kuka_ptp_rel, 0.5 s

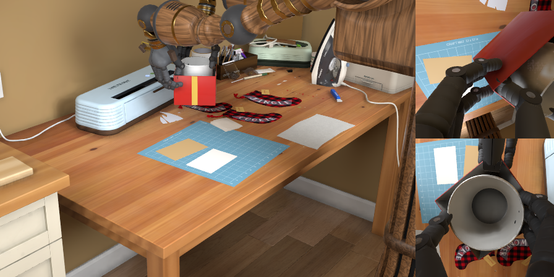R joints 58 -11 32 18 -94 6, 697 -16 234, -12 38 -92, 99 10 -9, 98, tips 0 -58 145, 23 54 147, 0 58 146, -23 54 147. L joints 53 -6 35 18 -88 89, 708 82 184, -3 -37 -93, -9 -92 37, 3, tips 0 13 144, 23 13 139, 0 -8 148, -23 9 139. Torso joints 867. Camera -469 1354 780, 58 -71 -41, -77 -64 2

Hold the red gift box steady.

R: PTP_REL {A1 0.23, A2 0.01, A3 -0.57, A4 0.05, A5 0.32, A6 -0.08}
R: GRIP(106.5)
R: SET_thumb({thumb_x 0.0, thumb_y -35.8, thumb_z 1.5})
R: SET_index({index_x 0.0, index_y 23.0, index_z 0.1})
R: SET_middle({middle_x 0.0, middle_y 23.9, middle_z -0.9})
R: SET_ring({ring_x 0.0, ring_y 22.3, ring_z 0.1})
L: PTP_REL {A1 0.07, A2 -0.01, A3 -0.16, A4 0.00, A5 0.07, A6 -0.02}
L: GRIP(0.0)
